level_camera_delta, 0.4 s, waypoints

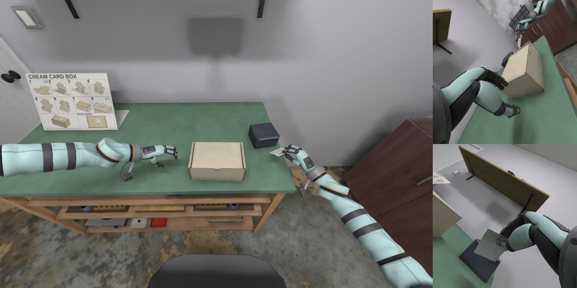R 281 500 413, -41 50 76, -24 -86 44, 0, tips 13 35 103, 17 43 105, 4 44 104. L -187 499 371, 29 94 18, -80 34 -49, 49, tips 12 -9 105, 18 -69 105, 4 -70 105. Base. Head 1 44. Camera 1440, 0 74 68, 100 0 0

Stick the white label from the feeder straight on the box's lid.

R500503498500500500501t500505498i500495498m500497499 L500503499500500500499t500500500i500500500m500500501 B500500500
